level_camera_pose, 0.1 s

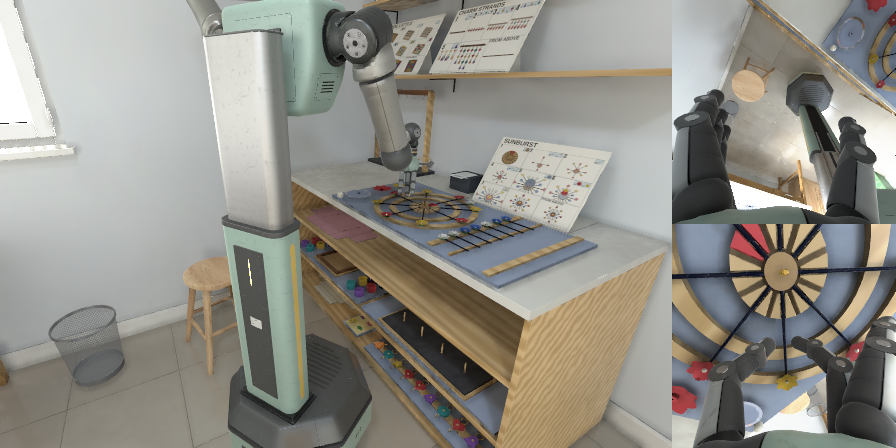R 282 429 1366, -3 99 -14, -23 -14 -96, 18, tips 0 -19 145, 23 98 133, 0 16 147, -23 102 129. L -225 -7 1562, 0 100 0, 85 0 -53, 126, tips 0 76 145, 23 -74 147, 0 -74 147, -23 -74 147. Base. Camera 1308, -1 38 92, 100 2 0
R570607592497599486477486404018t500500500i500500500m500500500r500500500 L444498640500600500585500447126t500500500i500500500m500500500r500500500 B500500500

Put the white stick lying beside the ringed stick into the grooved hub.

R584605591498598483485482403017t500501500i500502498
